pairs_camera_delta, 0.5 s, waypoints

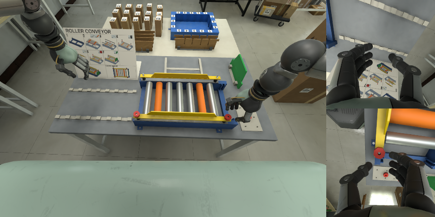R 330 20 585, -1 47 88, -16 -87 46, 40, tips 0 -30 145, 23 28 146, 0 28 146, -23 28 147. L -401 -165 612, -1 50 87, -98 15 -9, 38, tips 0 29 145, 23 -27 147, 0 -27 147, -23 -27 146. Base. Head 0 60. Camera 679, 0 -50 -87

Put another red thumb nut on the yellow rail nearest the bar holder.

R: position x=+37 y=-8 z=+11 rotation rx=-0.2 ry=-26.1 rz=-47.7 grip=+1 thumb thumb_x=+0 thumb_y=+0 thumb_z=+0 index index_x=+0 index_y=+0 index_z=+0 middle middle_x=+0 middle_y=+0 middle_z=+0 ring ring_x=+0 ring_y=+0 ring_z=+0 | L: position x=+0 y=+0 z=+0 grip=+1 thumb thumb_x=+0 thumb_y=+0 thumb_z=+0 index index_x=+0 index_y=+0 index_z=+0 middle middle_x=+0 middle_y=+0 middle_z=+0 ring ring_x=+0 ring_y=+0 ring_z=+0 | base forward=+0 left=+0 turn_left=+0.0
